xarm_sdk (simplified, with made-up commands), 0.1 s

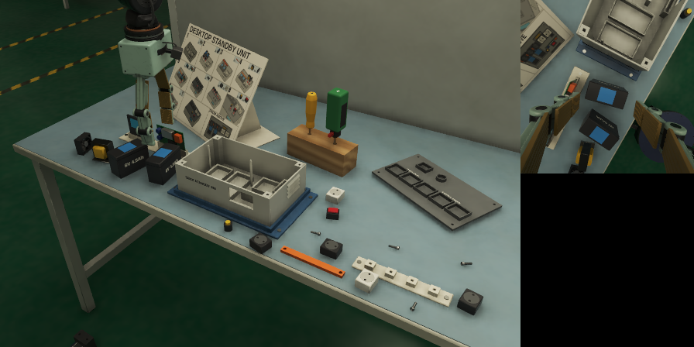R 713 -245 150, -1 1 -100, -95 -32 1, 107. Base. Camera -66 -1096 759, 68 47 -56, 55 -83 -2
arm.set_servo_cartesian([712.5, -245.2, 150.0, 179.4, 0.6, -71.4])
arm.set_gripper_position(515)
base.move(0.0, 0.0, 0.0)

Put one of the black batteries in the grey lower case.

arm.set_servo_cartesian([712.5, -245.2, 121.0, 180.0, 0.3, -78.4])
base.move(-0.1, 0.0, 0.0)
